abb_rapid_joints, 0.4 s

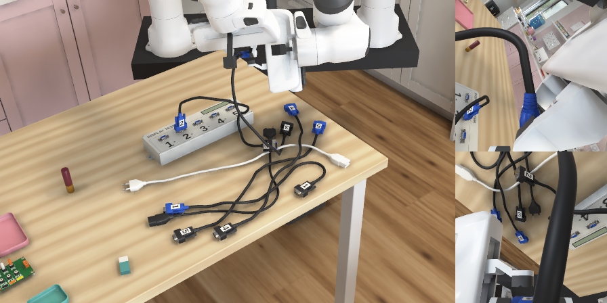R joints -13 52 58 59 -22 92 44, 719 -88 1087, -24 25 -94, -20 -96 -20, 30. L joints -23 56 66 92 57 38 -61, 699 -69 1071, 1 -100 -7, -52 -6 85, 32. Camera 2045 -56 1852, -78 -5 -63, -2 100 -6
T_ROB_R: MoveAbsJ [-13.3,51.6,58.4,58.7,-22.2,92.0,43.6], vmax, fine, tool0;
T_ROB_R: g_MoveTo 30.1;
T_ROB_L: MoveAbsJ [-23.2,56.3,66.1,91.9,57.2,37.9,-60.9], vmax, fine, tool0;
T_ROB_L: g_MoveTo 31.5;

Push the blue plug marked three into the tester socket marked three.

T_ROB_R: MoveAbsJ [-13.5,51.5,58.5,59.0,-22.3,91.7,43.3], vmax, fine, tool0;
T_ROB_R: g_MoveTo 0.0;
T_ROB_L: MoveAbsJ [-25.9,55.4,66.5,93.8,57.3,39.0,-61.2], vmax, fine, tool0;
